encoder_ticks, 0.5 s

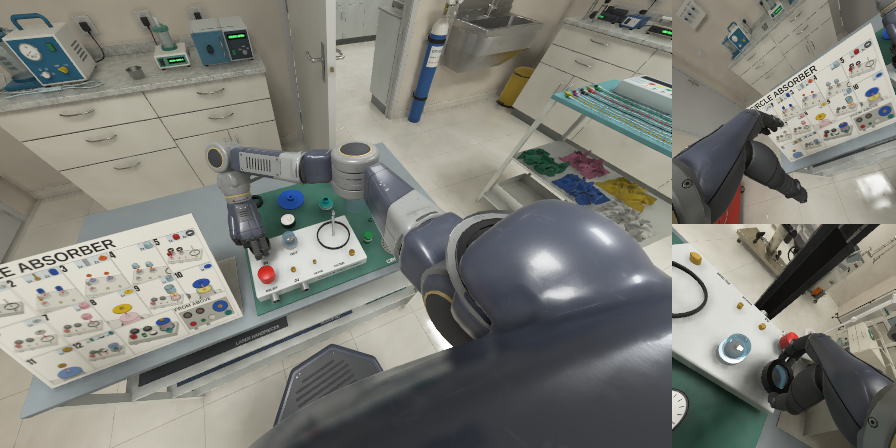R joints 3 78 -87 42 111 -105 -134, 479 -13 96, 1 12 -99, -99 11 0, 50, tips 15 14 124, 24 79 126, 6 79 125, -10 43 56, -22 42 51. L joints -91 -67 146 124 83 -114 16, 319 371 309, 0 0 -100, -100 0 0, 96, tips 15 12 123, 21 -106 124, 4 -106 125, -13 -107 122, -28 -104 102. Torso joints 557. Base. Head -30 54. Camera 97 -35 629, 51 -30 -81, -50 -86 0
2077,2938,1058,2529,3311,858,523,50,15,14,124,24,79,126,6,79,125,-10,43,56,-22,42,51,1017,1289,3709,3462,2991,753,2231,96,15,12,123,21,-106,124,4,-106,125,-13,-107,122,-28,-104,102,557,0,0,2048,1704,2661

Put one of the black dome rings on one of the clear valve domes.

2072,2923,1039,2515,3311,879,505,35,16,28,123,24,72,125,6,73,124,-10,43,56,-21,41,52,1018,1294,3706,3464,2987,755,2228,96,15,12,123,21,-106,124,4,-106,125,-13,-107,122,-28,-104,102,559,0,0,2048,1704,2661
